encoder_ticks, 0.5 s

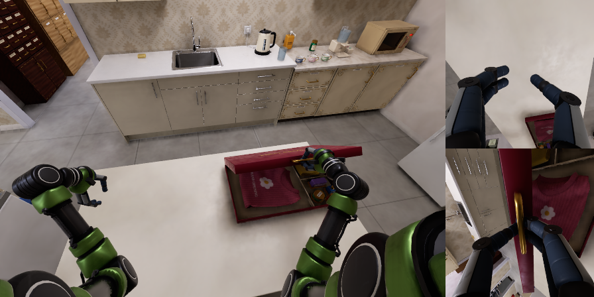R joints 38 -3 128 50 -59 141, 535 -405 333, 65 5 -76, -76 -5 -65, 0, tips 0 -5 142, 12 3 146, -12 3 146. L joints 37 13 119 33 -104 142, 473 441 290, 0 0 -100, 95 -30 0, 35, tips 0 27 145, 12 -26 147, -12 -26 147. Torso joints 726. Base. Head -6 49. Camera 116 -10 929, 65 -6 -76, -10 -100 0
2481,2012,3509,2620,1372,3649,0,0,-5,142,12,3,146,-12,3,146,2471,2200,3403,2421,868,3662,35,0,27,145,12,-26,147,-12,-26,147,726,0,0,2048,1984,2603

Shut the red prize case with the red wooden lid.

2570,1897,3506,2780,1393,3468,0,0,4,138,12,-8,141,-12,-7,141,2473,2199,3403,2422,868,3660,36,0,27,145,12,-26,147,-12,-27,147,726,0,0,2048,1984,2603
